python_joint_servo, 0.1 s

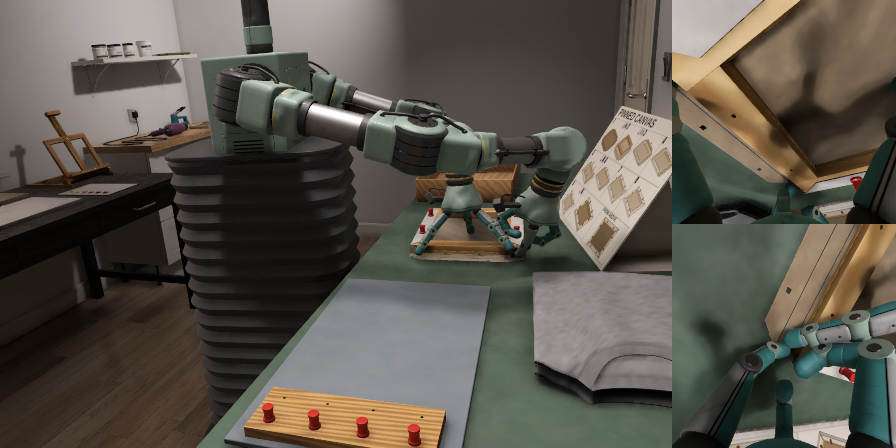R joints 73 16 -77 44 -124 111 87, 583 -136 18, -27 24 -93, 15 97 20, 9, tips 0 0 147, 16 10 108, -16 10 108. L joints 70 5 -88 87 -145 101 132, 476 -71 1, 7 -9 -99, 14 99 -8, 142, tips 0 109 127, 96 -55 128, -96 -56 128. Torso joints 374. Base. Camera 440 -1264 441, -20 93 -29, 98 19 -8
right.servo_j([1.276, 0.284, -1.352, 0.775, -2.159, 1.945, 1.518])
right.gripper.move(0.009)
right.move_thumb(0.000, 0.000, 0.147)
right.move_index(0.016, 0.010, 0.108)
right.move_middle(-0.016, 0.010, 0.108)
left.servo_j([1.215, 0.095, -1.528, 1.515, -2.530, 1.754, 2.312])
left.gripper.move(0.142)
left.move_thumb(0.000, 0.109, 0.127)
left.move_index(0.096, -0.055, 0.128)
left.move_middle(-0.096, -0.056, 0.128)
torso.move(0.374)
base.move(0.000, 0.000, 0.000)

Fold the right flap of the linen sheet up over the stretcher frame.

right.servo_j([1.307, 0.163, -1.403, 0.485, -2.130, 2.014, 1.321])
right.gripper.move(0.010)
right.move_index(0.017, 0.009, 0.109)
left.servo_j([1.166, 0.136, -1.483, 1.524, -2.511, 1.690, 2.296])
left.move_thumb(0.000, 0.108, 0.128)
left.move_middle(-0.098, -0.056, 0.127)
